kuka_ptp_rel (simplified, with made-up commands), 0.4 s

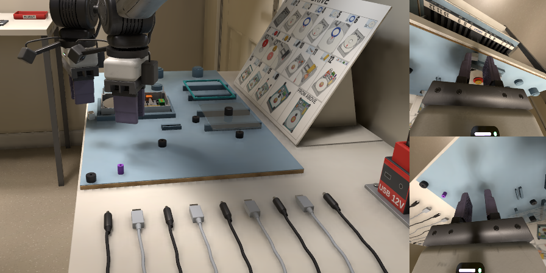R joints 20 31 -123 103 1 -67 -55, 8 -150 78, 0 0 -100, 14 99 0, 28. L joints -19 11 -88 81 -20 -70 -57, -115 -15 62, 0 0 -100, -47 88 0, 26. Torso joints 671. Base. Camera 144 -859 347, 0 92 -40, 100 2 3

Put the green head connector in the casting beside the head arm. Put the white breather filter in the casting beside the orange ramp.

R: PTP_REL {A1 -1.59, A2 8.45, A3 -0.04, A4 -3.00, A5 -5.81, A6 9.47, A7 7.71}
L: PTP_REL {A1 0.31, A2 -0.99, A3 0.17, A4 -1.93, A5 0.18, A6 0.96, A7 0.07}
